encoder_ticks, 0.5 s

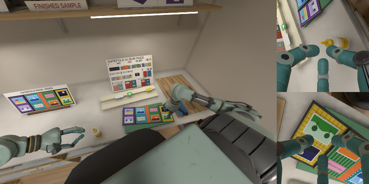R joints -11 62 -5 131 98 -118 6, 276 -388 77, 0 0 -100, 32 95 0, 32, tips 0 -24 146, 20 12 146, -21 12 146. L joints 61 68 -84 126 109 -43 31, 374 153 178, 10 -74 -67, -90 21 -37, 14, tips 0 15 147, 13 -7 147, -14 -7 147. Torso joints 493. Base. Head -29 49. Camera 93 -38 686, 58 -32 -75, -48 -88 0
1923,2753,1995,3536,3164,708,2118,32,0,-24,146,20,12,146,-21,12,146,2742,2824,1087,3479,3284,1560,2404,14,0,15,147,13,-7,147,-14,-7,147,493,0,0,2048,1723,2602

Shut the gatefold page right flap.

1775,2692,2274,3478,3194,826,1982,40,0,-28,146,24,14,146,-24,14,146,2743,2825,1087,3481,3283,1559,2406,14,0,15,147,14,-7,146,-14,-7,146,492,0,0,2048,1723,2602
